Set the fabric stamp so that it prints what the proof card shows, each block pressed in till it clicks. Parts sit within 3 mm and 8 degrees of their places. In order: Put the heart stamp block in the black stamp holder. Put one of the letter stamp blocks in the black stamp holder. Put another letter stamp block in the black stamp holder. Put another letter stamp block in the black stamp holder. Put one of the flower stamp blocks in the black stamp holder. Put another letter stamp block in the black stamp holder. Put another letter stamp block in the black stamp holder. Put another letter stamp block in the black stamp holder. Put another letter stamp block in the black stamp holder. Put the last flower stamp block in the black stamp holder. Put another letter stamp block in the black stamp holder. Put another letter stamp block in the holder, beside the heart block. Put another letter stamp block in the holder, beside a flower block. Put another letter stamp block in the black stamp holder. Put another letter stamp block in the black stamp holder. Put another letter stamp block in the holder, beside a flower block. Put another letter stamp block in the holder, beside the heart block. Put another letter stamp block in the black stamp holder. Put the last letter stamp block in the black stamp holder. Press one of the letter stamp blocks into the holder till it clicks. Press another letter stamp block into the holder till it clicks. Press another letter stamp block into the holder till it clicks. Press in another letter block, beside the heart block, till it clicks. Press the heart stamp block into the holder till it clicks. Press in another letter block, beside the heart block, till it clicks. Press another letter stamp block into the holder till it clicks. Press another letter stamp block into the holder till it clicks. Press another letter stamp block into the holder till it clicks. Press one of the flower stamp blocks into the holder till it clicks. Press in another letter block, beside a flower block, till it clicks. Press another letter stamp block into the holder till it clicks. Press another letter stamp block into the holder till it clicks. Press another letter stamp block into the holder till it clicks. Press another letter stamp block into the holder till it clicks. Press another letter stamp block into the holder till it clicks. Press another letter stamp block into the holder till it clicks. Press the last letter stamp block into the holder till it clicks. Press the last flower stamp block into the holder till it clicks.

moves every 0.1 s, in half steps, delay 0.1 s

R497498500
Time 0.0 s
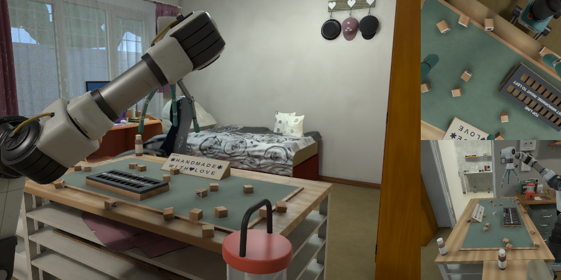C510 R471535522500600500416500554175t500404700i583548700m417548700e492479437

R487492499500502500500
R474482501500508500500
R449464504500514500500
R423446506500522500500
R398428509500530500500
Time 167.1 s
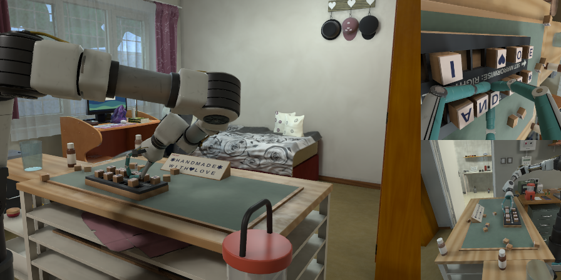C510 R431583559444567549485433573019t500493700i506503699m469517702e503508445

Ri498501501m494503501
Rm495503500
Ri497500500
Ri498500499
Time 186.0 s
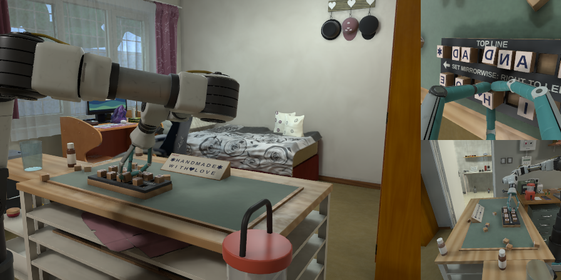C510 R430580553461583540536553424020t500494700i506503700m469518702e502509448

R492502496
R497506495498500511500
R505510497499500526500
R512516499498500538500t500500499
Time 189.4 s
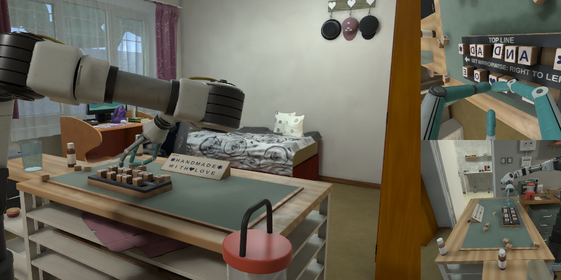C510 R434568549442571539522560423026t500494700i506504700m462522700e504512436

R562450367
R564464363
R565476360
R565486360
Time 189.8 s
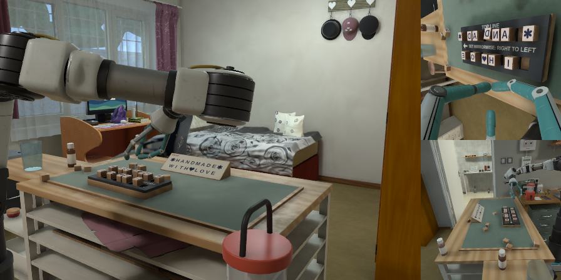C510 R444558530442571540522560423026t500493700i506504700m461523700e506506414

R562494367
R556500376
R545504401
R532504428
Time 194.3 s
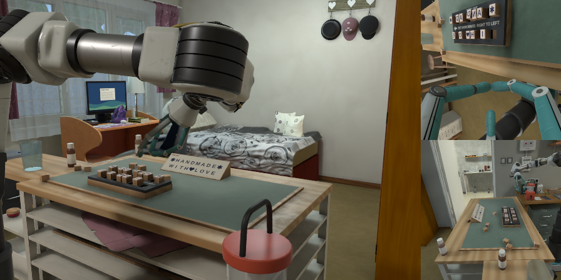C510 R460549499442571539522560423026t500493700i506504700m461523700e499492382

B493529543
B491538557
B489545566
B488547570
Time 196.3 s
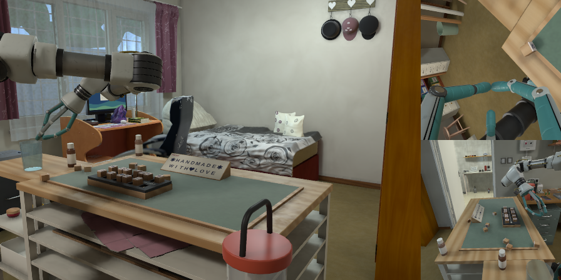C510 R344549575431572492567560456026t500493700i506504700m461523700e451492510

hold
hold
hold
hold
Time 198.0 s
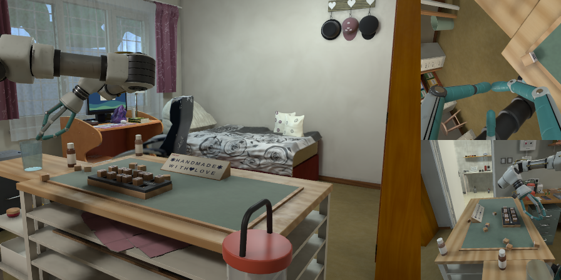C510 R345551582435575488571554455026t500493700i506504700m461523700e446492519

R625526568466524448500
R629526570462528441500
R629526570461532435500
R626526570463534431500
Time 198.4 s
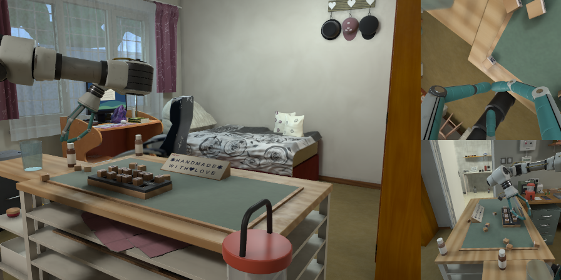C510 R365557592452586480575528440026t500493700i506504700m461523700e442497527

R622526568465536427500
R619528567469536426500e437504597
R618530565474536423500e436490593
R619532567477536423500
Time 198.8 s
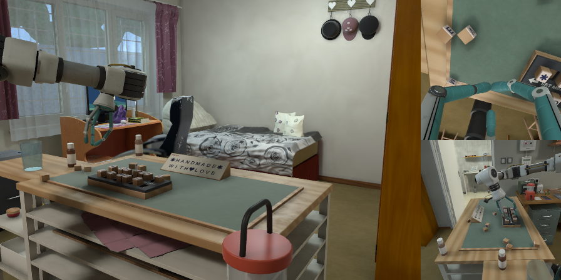C510 R387562602480593469565489425026t500493700i506504700m461523700e433501542

R622536568481534422500
R625540568484532423500
R625546568488530425500
R624552566492526430500
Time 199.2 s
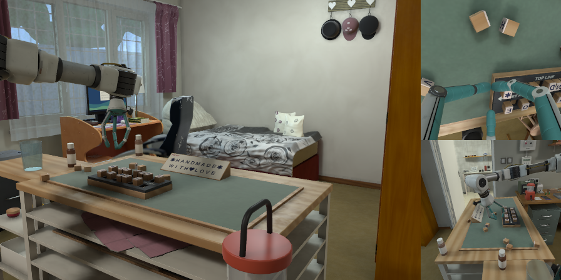C510 R407568613510591459539458418026t500493700i506504700m461523700e422499555

R615556561496520439500
R603556551499514451500
R580548539500508463500
R557536525501504474500
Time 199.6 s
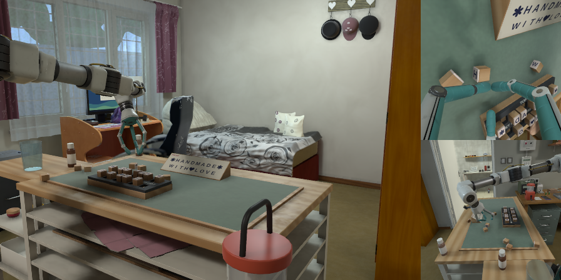C510 R427576623532581452512446417026t500493700i506504700m461523700e405499569

R534522510
hold
hold
hold
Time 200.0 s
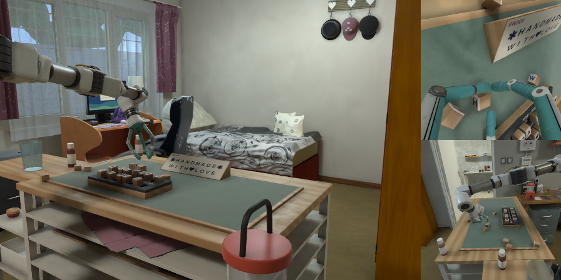C510 R435581627539578451504445417026t500493700i506504700m461523700e389500576

hold
hold
hold
hold
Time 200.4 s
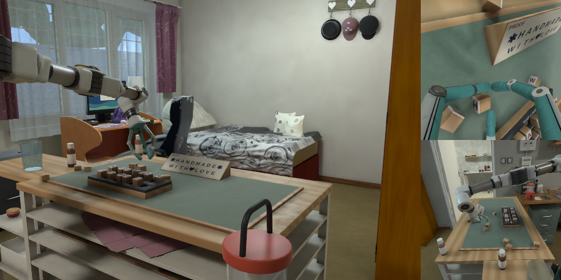C510 R436582627540578451505445416026t500493700i506504700m461523700e389500577

R487500482
R479508474500502500500
R472518464
R470526462500502500500
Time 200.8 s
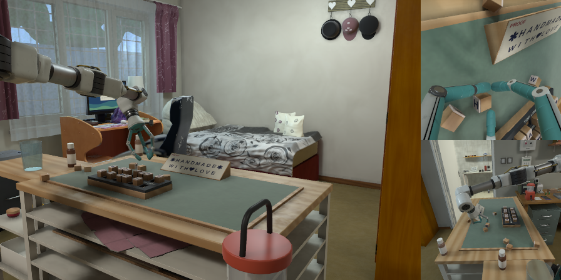C510 R435582626540578451504445416026t500493700i506504700m461523700e393501575

R475530469
R480532480
R486530488
R491526491
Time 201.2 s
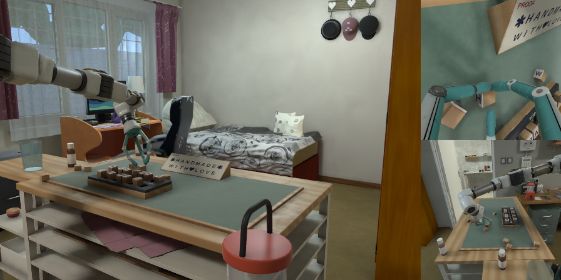C510 R431587622540577451504445416026t500493700i506504700m461523700e400504571

R494518492
hold
hold
R497496495
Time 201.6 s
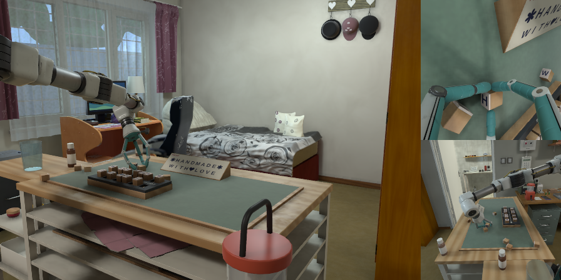C510 R430591622540577451504445416026t500493700i506504700m461523700e398506571

hold
hold
Rm505497500
Rm502499501
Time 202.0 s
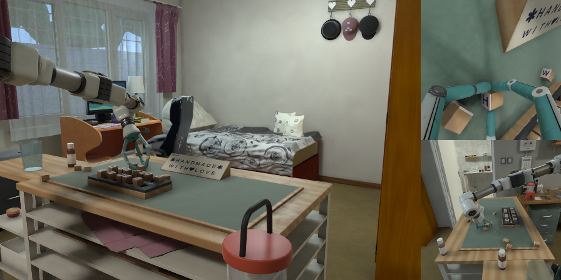C510 R430591622540577451504445416026t500493700i506504700m461522700e398506571

Rm502499501
Rm502499501
Rm502499501
Rm502499501
Rm502499501
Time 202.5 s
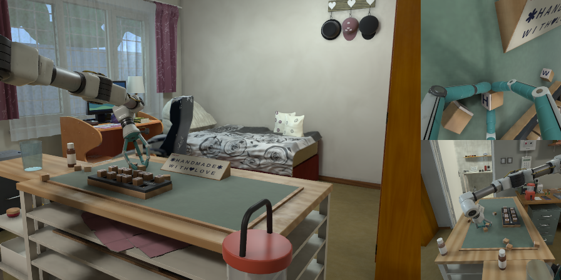C510 R430591622540578451504445416023t500493700i506504700m465520701e398506571

Rm503498501
Rm503498500
Rm504498500
Rm504497500
Rm504497500
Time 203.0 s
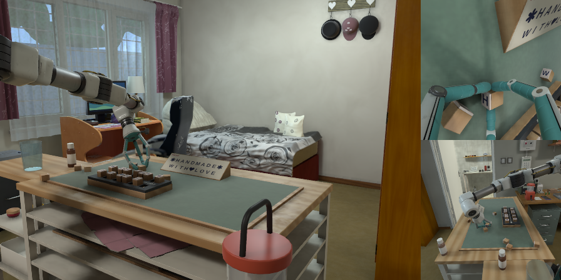C510 R430591622540578451504445416020t500493700i506504700m469518702e398506571

Rm504497500
Ri498499499
Rt500501499
Rt500502499i497499499m504498499
R497496492
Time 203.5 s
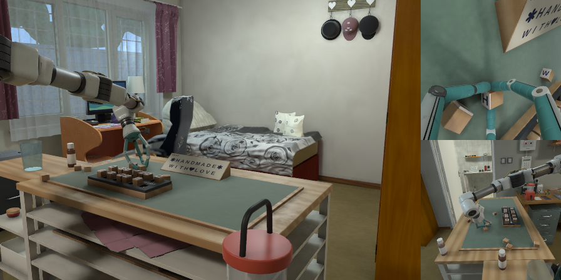C510 R430591622540578451504445416020t500493700i506503699m470518702e398506571

R496494491t500503500i497500499
hold
hold
hold
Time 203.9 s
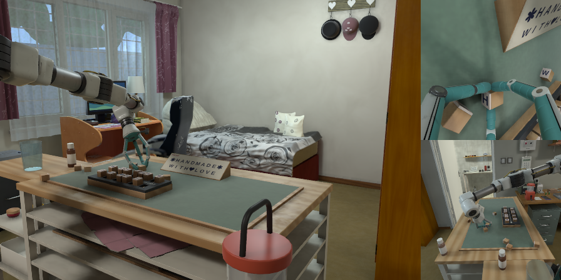C510 R430591621540578451504445416019t500494700i506504699m469518702e399506570

hold
R497478495
R499460491504500502500
R505438477510498510500
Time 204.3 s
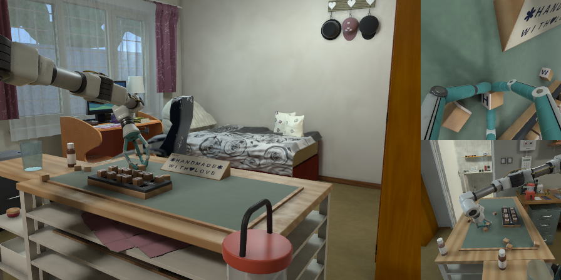C510 R430590621540577451504445416019t500494700i506504699m469518702e399506570

R515426455517496520500
R528424426525494531500
R536428403532492538500e673450339
R540438390537490545500
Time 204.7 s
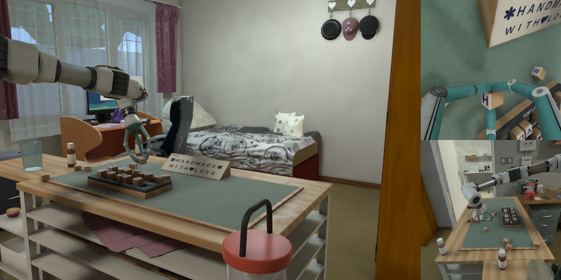C510 R432581616532585459511454412019t500494700i506504699m469518702e417501560

R539450386541488547500
R537462390542488549500
R535468394542488549500
R535474398544488547500
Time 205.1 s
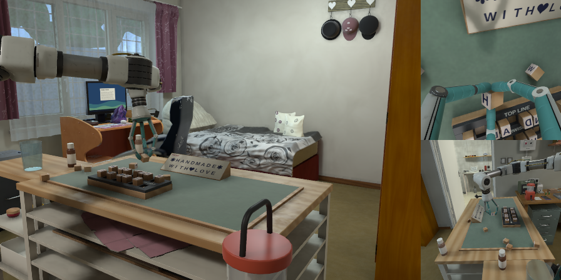C510 R438575601512597481526478406019t500494700i506504699m469518702e441492530

R534478400545486546500
R537482400547486545500
R537486400549488544500e509418331
R543490398550488543500e497442335
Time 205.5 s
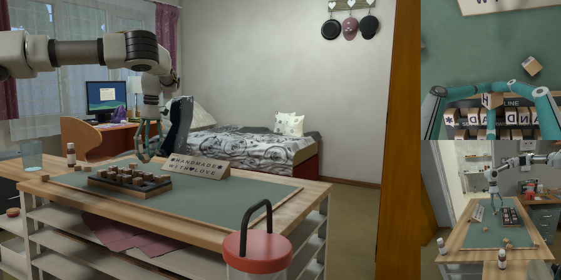C510 R442572587488599503535507407019t500494700i506504699m469518702e451478501

R546494396552490542500e489474341
R548500389552490542500e483506345
R549506383552490539500e479540358
R546512386547492535500
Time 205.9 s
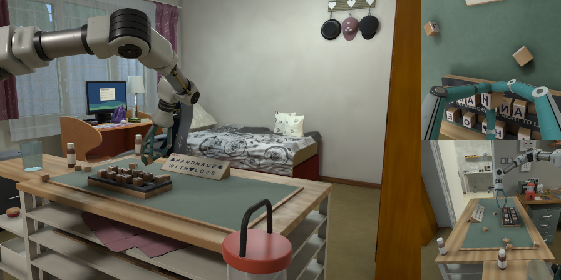C510 R447571572465590527535539415019t500494700i506504699m469518702e450470475

R539516393541492530500
R527522417530494521500
R515526445519496513500
R506520471
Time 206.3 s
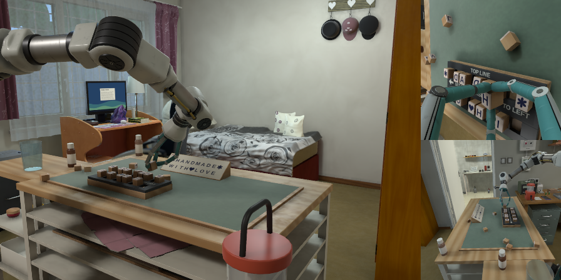C510 R453572557451576543530561427019t500494700i506504699m469518702e446478456

R501512487
hold
hold
hold
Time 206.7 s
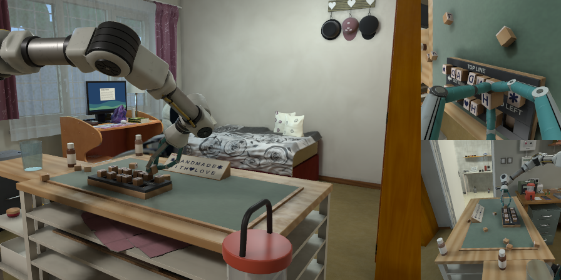C510 R454575555449574545530564429019t500494700i506504699m469518702e445481453

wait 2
R497498502
R496498505
R497498507
R497498507
hold
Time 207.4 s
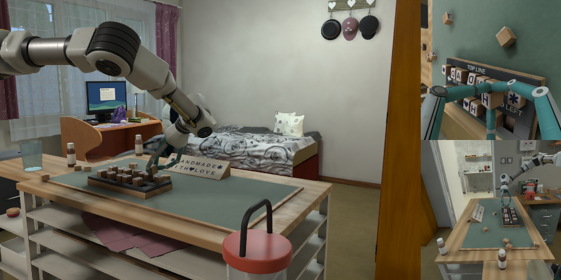C510 R454575556449574545530564429019t500494700i506504699m469518702e446481454

R497498502
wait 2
R497508500502498499500
R498518501
R498528501503498500500
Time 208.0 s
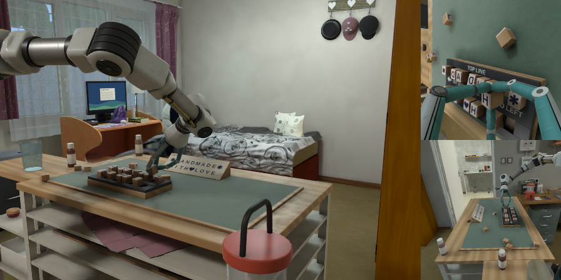C510 R454575556449574545530564429019t500494700i506504699m469518702e446481454

R500528503
R498524501
R497516502
R494508502
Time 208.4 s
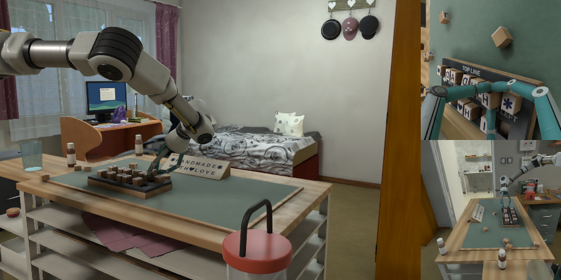C510 R454580556449573545530565430019t500494700i506504699m469518702e446484455

R491506501
R490502500
R490502497498500501500
R498506497498500511500
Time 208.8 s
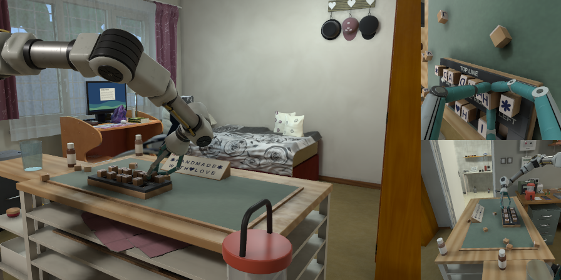C510 R453581556449573545530565430019t500494700i506504699m470518702e446485456

R503512498496500525500
R510518500498500538500
R511522502500500542500t500500499
R508516501502500533500t500499499
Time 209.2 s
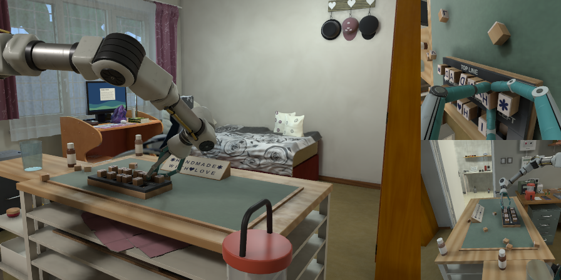C510 R454582556442568544524566429019t500494700i506503699m470518702e448488460

hold
Rm503499500
Rt500502500i500501500
hold
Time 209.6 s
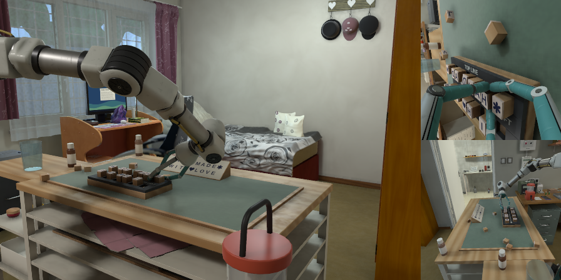C510 R455584556433559545514569429019t500492699i504501699m469517702e449493466

hold
Ri500500499m495503500
Ri500500499
Ri501500500m495503501
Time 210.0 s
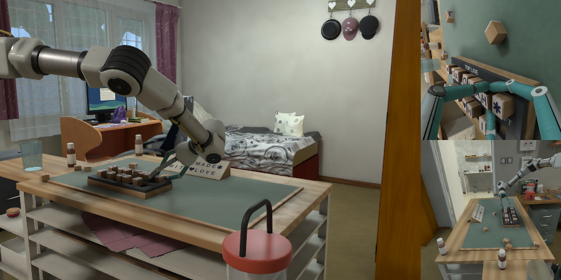C510 R455584556433559545514569429020t500492700i504501698m467519702e449493467

Ri501500501m496502500
Ri500499501m498501500
hold
Rm501500500
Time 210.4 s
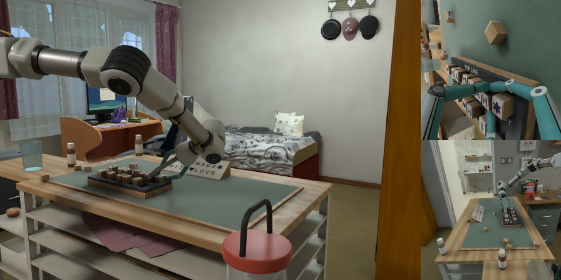C510 R455584556433559545514569429024t500492700i504501699m463522703e449493467

hold
Ri501500500
Ri501501500
Ri502502500
hold
Ri501501500
Ri501501500
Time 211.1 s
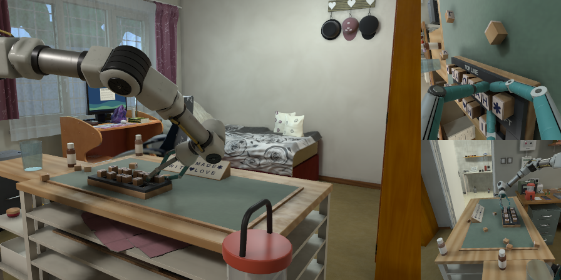C510 R454584556433559545514569429024t500492700i504501699m463522703e449493467

R496496501
R498484504
R499468506i502501500
R501448509493500497500i501500500
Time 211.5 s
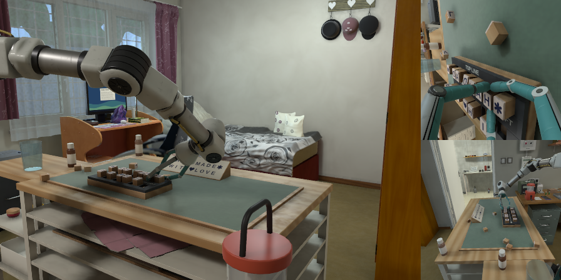C510 R455583556433559545514569429024t500493700i505503699m463522703e449493467

R501436512485502496500m498501499
R505442524467506492500
R510458537451510486500i499500501
R512474548440514481500m498501499e515452583
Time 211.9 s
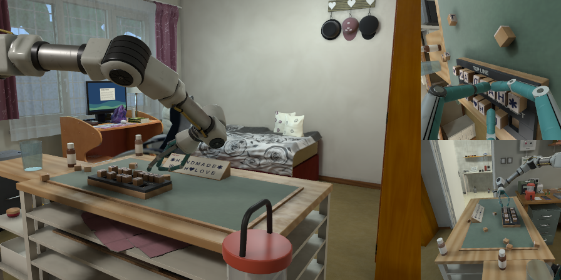C510 R456575558435565540514562423026t500493700i506503699m462523702e449487466

R513484552437516477500m498501499e513462594
R513490550435518475500e510474596
R511492546436520472500m500500499e508488605
R510494542437520471500
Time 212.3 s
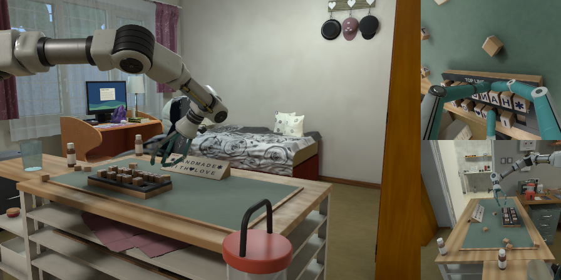C510 R459574564447582520513531406027t500493700i505504700m460524701e451479477

R509496543439522470500m501499499
R509498540440522467500
R507500541440524464500
R507502541440524461500
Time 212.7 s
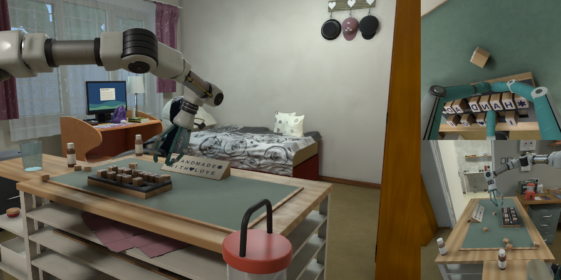C510 R462574569462592496504497400026t500493700i505504700m461523700e452479492

R507506541442524460500
R509508540444524459500
R509510540444524456500
R509514540447522454500
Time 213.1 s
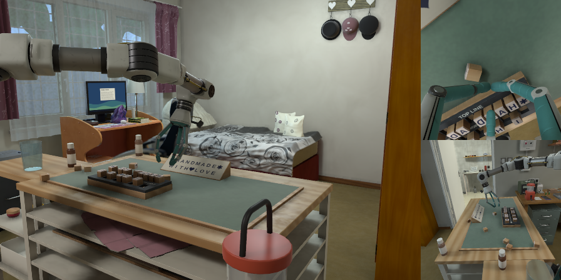C510 R465576574479593471488468406026t500493700i505504700m461522700e449485511

R509516540449520453500
R509520540455518454500
R508522536460516458500
R505522528468512466500
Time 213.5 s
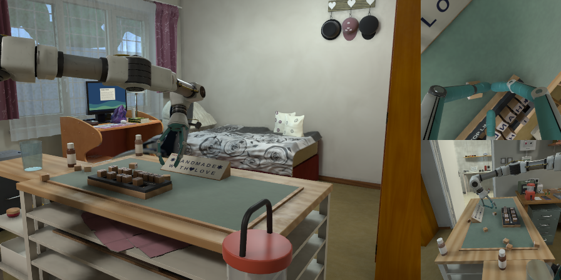C510 R468579580496585448468450420026t500493700i505504700m461522700e440493532

R503518518477508475500
R500510507
hold
R497500495499500496500
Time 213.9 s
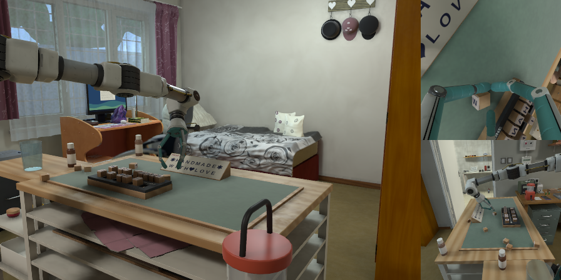C510 R470581583504578438457445428026t500493700i505504700m461522700e428498549

hold
hold
hold
R484502492
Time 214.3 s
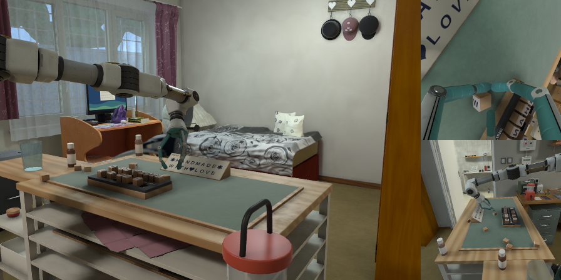C510 R470582583505578438457445428026t500493700i505504700m461522700e428499550

R473510490499500498500
R465520486
R463528487
R472532488
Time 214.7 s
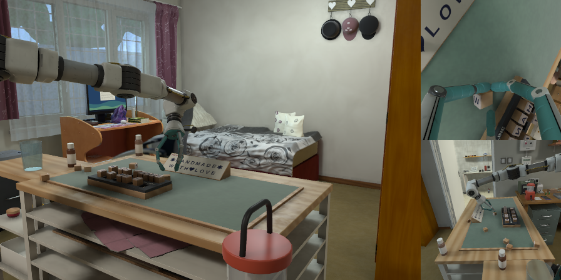C510 R467584582506578437456445428026t500493700i505504700m461522700e429499548

R480532492
R487530495500500500500
R489524495
R492516496
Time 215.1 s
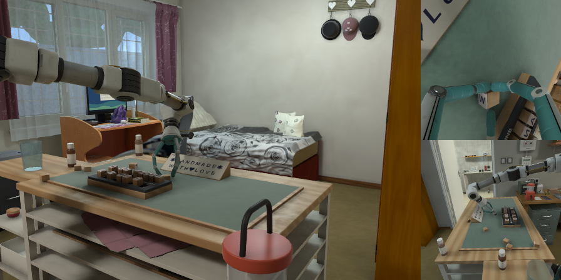C510 R464589581506577437456445429026t500493700i505504700m461522700e429501547

hold
hold
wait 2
Rm505497500
Rm502499501
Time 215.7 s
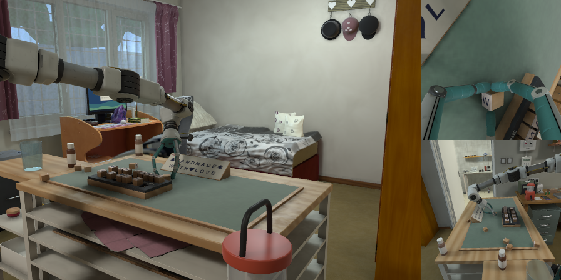C510 R464591581506577437456445429026t500493700i505504700m461522700e428503548

Rm502499501
Rm502499501
Rm502499501
Rm502499501
Rm503498501
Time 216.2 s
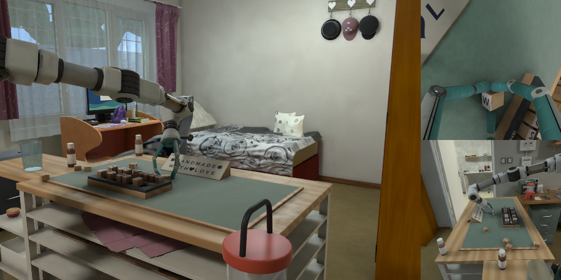C510 R464591581506577437456445429023t500493700i505504700m465520701e428503548

hold
Rm504498500
Rm504498500
Rm504498500
Ri500500499m504497500
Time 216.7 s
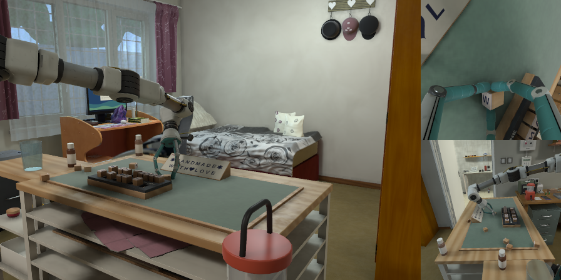C510 R464591581506577437456445429020t500493700i506503700m469518702e428503548

Rm504497499
Rt500501500
Rt500502500
Ri499500500
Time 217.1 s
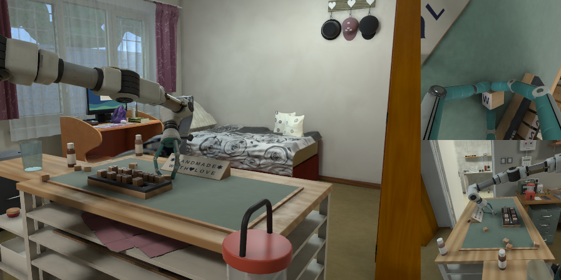C510 R464591581506577437456445429020t500493700i506503699m470517702e428503548

R497494492t500503499i498500500
R496494491
R496494488
hold
